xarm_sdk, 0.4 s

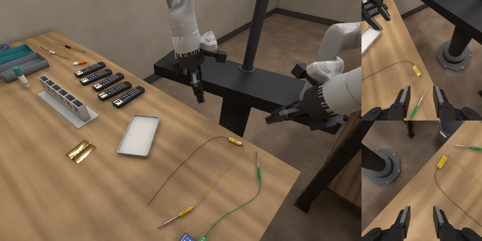R 514 -2 149, -7 25 -97, 86 51 7, 36. L 529 236 169, -22 -55 -81, -80 57 -17, 36. Camera 1004 231 552, -61 -38 -70, -52 86 -1
right.set_servo_cartesian([513.9, -1.9, 149.2, 175.7, -14.4, 121.8])
right.set_gripper_position(361)
left.set_servo_cartesian([529.2, 236.2, 169.0, -168.1, -34.2, -132.1])
left.set_gripper_position(361)

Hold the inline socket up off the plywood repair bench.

right.set_servo_cartesian([515.7, 50.1, 121.8, 176.9, -18.6, 105.7])
left.set_servo_cartesian([541.8, 234.1, 143.9, -170.4, -44.1, -117.0])
